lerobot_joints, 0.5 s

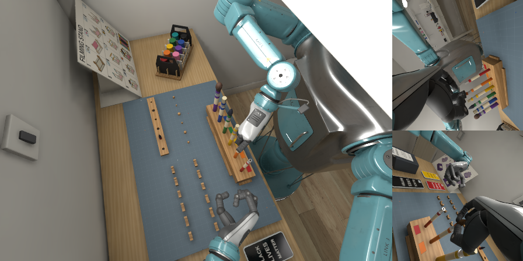R joints 124 8 -90 122 66 -71 81, 388 108 184, 7 8 -99, 75 66 10, 0, tips 15 36 103, 20 58 106, 7 45 62. L joints 91 61 -74 80 -21 106 11, 453 242 204, 7 -95 -31, 100 7 0, 12, tips 17 -28 107, 18 -66 107, 6 -43 74. Torso joints 193. Base. Camera 560 313 717, -5 -45 -89, -99 11 0
{"right_j1.pos": 123.8, "right_j2.pos": 7.8, "right_j3.pos": -89.5, "right_j4.pos": 121.5, "right_j5.pos": 66.2, "right_j6.pos": -71.1, "right_j7.pos": 81.5, "right_grip.pos": 0, "right_thumb_x.pos": 15.2, "right_thumb_y.pos": 35.9, "right_thumb_z.pos": 103.0, "right_index_x.pos": 20.1, "right_index_y.pos": 57.5, "right_index_z.pos": 105.6, "right_middle_x.pos": 6.6, "right_middle_y.pos": 45.2, "right_middle_z.pos": 62.1, "left_j1.pos": 91.1, "left_j2.pos": 60.9, "left_j3.pos": -73.7, "left_j4.pos": 80.5, "left_j5.pos": -20.5, "left_j6.pos": 106.5, "left_j7.pos": 11.2, "left_grip.pos": 12, "left_thumb_x.pos": 17.2, "left_thumb_y.pos": -27.8, "left_thumb_z.pos": 106.7, "left_index_x.pos": 17.9, "left_index_y.pos": -65.9, "left_index_z.pos": 107.2, "left_middle_x.pos": 6.3, "left_middle_y.pos": -43.1, "left_middle_z.pos": 74.4, "t1.pos": 193.2, "forward.pos": 0.0, "left.pos": 0.0, "turn_left.pos": 0.0}

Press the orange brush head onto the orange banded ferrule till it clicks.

{"right_j1.pos": 125.1, "right_j2.pos": 10.7, "right_j3.pos": -86.3, "right_j4.pos": 118.1, "right_j5.pos": 71.6, "right_j6.pos": -70.9, "right_j7.pos": 74.5, "right_grip.pos": 9, "right_thumb_x.pos": 16.6, "right_thumb_y.pos": 29.8, "right_thumb_z.pos": 105.3, "right_index_x.pos": 18.2, "right_index_y.pos": 64.6, "right_index_z.pos": 107.0, "right_middle_x.pos": 6.6, "right_middle_y.pos": 43.3, "right_middle_z.pos": 72.5, "left_j1.pos": 91.0, "left_j2.pos": 60.7, "left_j3.pos": -73.7, "left_j4.pos": 80.3, "left_j5.pos": -20.6, "left_j6.pos": 106.5, "left_j7.pos": 11.2, "left_grip.pos": 12, "left_thumb_x.pos": 17.3, "left_thumb_y.pos": -27.8, "left_thumb_z.pos": 105.8, "left_index_x.pos": 17.8, "left_index_y.pos": -65.9, "left_index_z.pos": 107.2, "left_middle_x.pos": 6.3, "left_middle_y.pos": -43.1, "left_middle_z.pos": 74.6, "t1.pos": 193.4, "forward.pos": -0.1, "left.pos": 0.1, "turn_left.pos": 0.0}
